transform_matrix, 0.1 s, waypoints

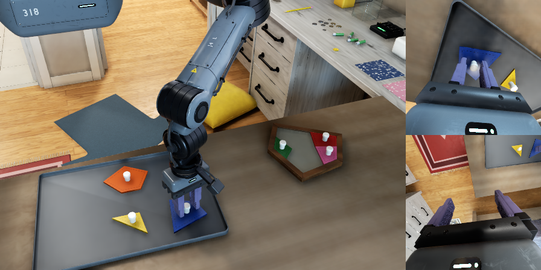R 589 -253 440, 0 0 -100, 0 100 0, 94. L 529 180 28, 0 0 -100, 26 -97 0, 32. Base. Camera 1081 21 717, -73 26 -64, 33 94 1
right matrix: -1.000 0.000 0.000 0.589 0.000 1.000 0.000 -0.253 0.000 0.000 -1.000 0.440; gripper: 0.094
left matrix: 0.966 0.259 0.002 0.529 0.259 -0.966 -0.002 0.180 0.002 0.003 -1.000 0.028; gripper: 0.032
base: 0.000 0.000 0.000

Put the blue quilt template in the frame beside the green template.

left matrix: 0.966 0.259 0.002 0.529 0.259 -0.966 -0.003 0.181 0.002 0.003 -1.000 0.028; gripper: 0.000
base: 0.000 0.001 0.000
